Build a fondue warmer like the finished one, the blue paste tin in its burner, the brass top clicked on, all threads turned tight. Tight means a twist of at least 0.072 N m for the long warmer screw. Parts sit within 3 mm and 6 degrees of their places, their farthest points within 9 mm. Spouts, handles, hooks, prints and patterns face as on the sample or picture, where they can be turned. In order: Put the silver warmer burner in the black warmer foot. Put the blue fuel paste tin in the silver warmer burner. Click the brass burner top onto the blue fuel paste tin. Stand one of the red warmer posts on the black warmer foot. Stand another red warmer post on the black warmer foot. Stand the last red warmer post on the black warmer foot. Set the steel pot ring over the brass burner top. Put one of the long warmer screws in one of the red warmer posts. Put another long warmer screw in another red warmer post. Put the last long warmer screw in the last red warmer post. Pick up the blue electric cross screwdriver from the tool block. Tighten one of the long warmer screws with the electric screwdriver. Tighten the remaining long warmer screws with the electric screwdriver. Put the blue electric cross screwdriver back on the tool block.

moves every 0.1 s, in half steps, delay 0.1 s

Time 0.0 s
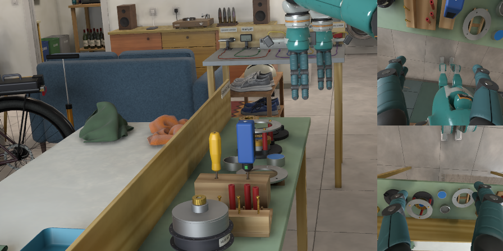C515 R594591696501600500486500401126t500425646i512574647m488574647e634546759 L562576616499600501514499599126t500575645i512426647m488426647e600535554

hold
R500492500e494504502 L502492499e495504497
R502478499501500502500e488508502 L503476501501500502500e487508498
R502460499e485502501 L503460501e485500499
R502446499501500502500e488488496 L504446499501500502500e489488504
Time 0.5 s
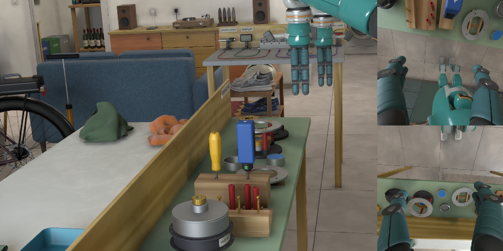C515 R594585696500600500486500401126t500425646i512574647m488574647e631547759 L563571616498600501514499599126t500575645i512426647m488426647e598535553

R502444499501500502500e494480494 L504442499e496478506
R503454501e498480494 L504454499e498476507
R503458501501500502500e504472494 L503458501501500502500e504470507
R502456499e508470491 L501456502e509466508
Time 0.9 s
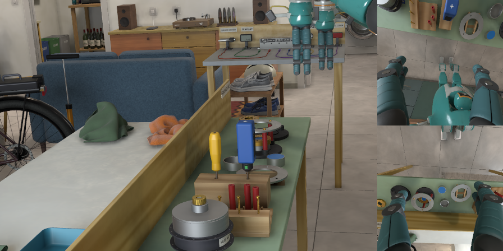C515 R595574696498600500486500401126t500425646i512574647m488574647e631541758 L564559616497600501514499599126t500575645i512426647m488426647e598529554

R502460499e507472489 L500462500e511468513
R498468501e506480487 L498468501e511474513
R496482501501500496500e504492486 L496484499499500496500e510486516
R494494500e506500485 L492498501499500496500e510492518
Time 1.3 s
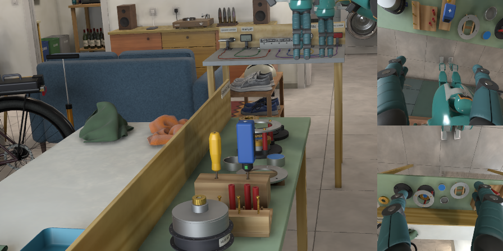C515 R595566696499600500486500401126t500425646i512574647m488574647e633537755 L563552616498600501514499599126t500575645i512426647m488426647e600524557

R492508501499500496500e499512492 L491512503499500496500e500506513
Re495514497 L494512502
R498506501
hold
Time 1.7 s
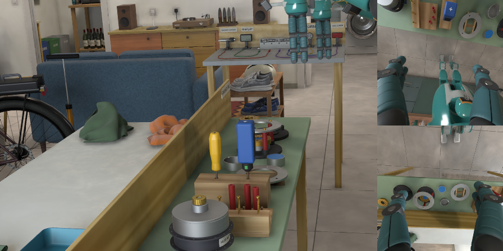C515 R594568696501600499486499401126t500425646i512574647m488574647e632539754 L562554616500600501514500599126t500575645i512426647m488426647e600525559

hold
E493506
E473526
E448549
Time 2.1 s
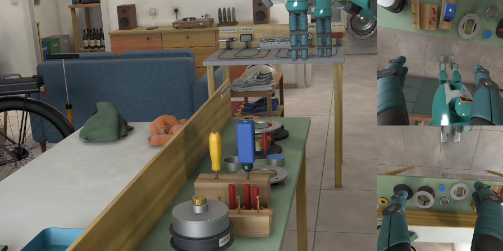C515 R594568696501600499486499401126t500425646i512574647m488574647e632538754 L562553616499600501514500599126t500575645i512426647m488426647e600525559

E433564
E439558
hold
hold
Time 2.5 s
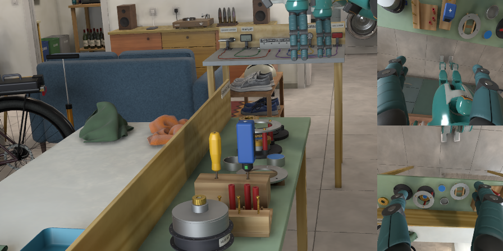C515 R594567696501600499486499401126t500425646i512574647m488574647e632538754 L562553616499600501514500599126t500575645i512426647m488426647e601525559

L500500500
hold
hold
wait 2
B502499500
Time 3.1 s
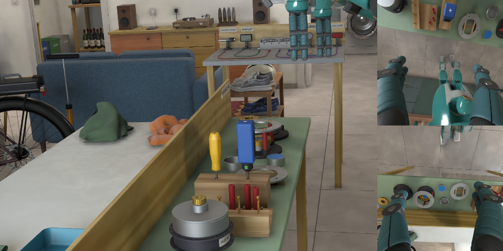C515 R594567696501600499486499401126t500425646i512574647m488574647e632538754 L562553616499600501514500599126t500575645i512426647m488426647e601525559

B510497502
B523493504
B536489506
B546485508
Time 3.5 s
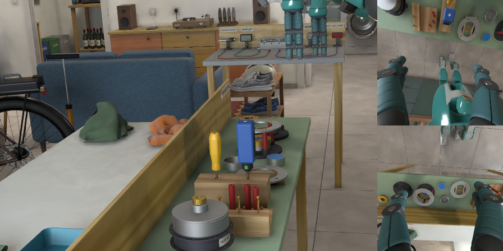C515 R586567699500600499487500401126t500425646i512574647m488574647e623538758 L555553618499600501513499599126t500575645i512426647m488426647e593525562

B553483510
B557482511
B557482510
B555482510
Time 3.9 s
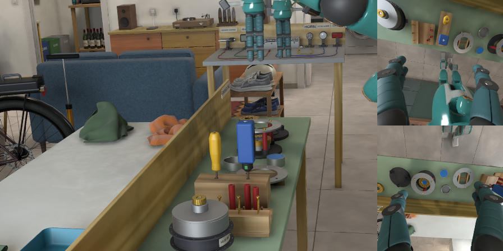C515 R560567707501600499490499401126t500425646i512574647m488574647e596538766 L532553625499600501510499600126t500575645i512426647m488426647e572525570

B548484509
B539487507
B528492505
B514496503
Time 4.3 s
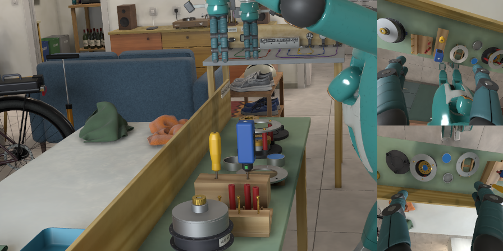C515 R540568713501600499492499400126t500425646i512574647m488574647e576538773 L514554631500600500508500600126t500575645i512426647m488426647e557525576

hold
hold
hold
hold
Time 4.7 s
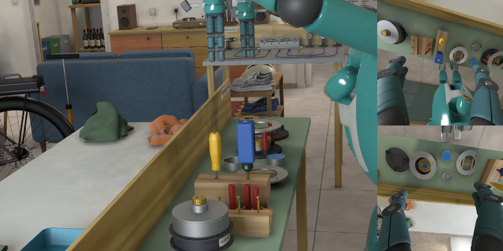C515 R541567712500600499492499400126t500425646i512574647m488574647e575538773 L515553630499600501507499600126t500575645i512426647m488426647e556525576

hold
hold
hold
hold
